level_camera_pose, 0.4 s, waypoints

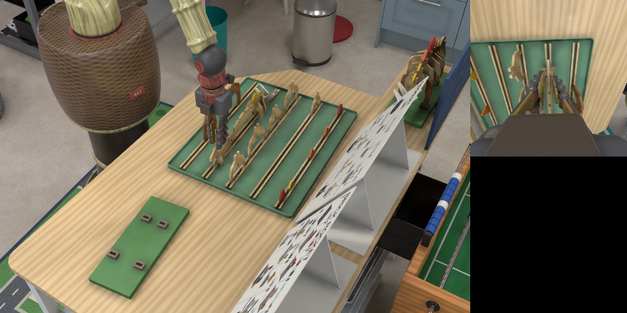R -90 1068 1143, 0 100 1, -87 0 49, 16. Base. Camera 1171, -2 71 71, 100 3 0
R478767536500600501413500549016 B500500500

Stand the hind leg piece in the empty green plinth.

R479760542500600500400500505026
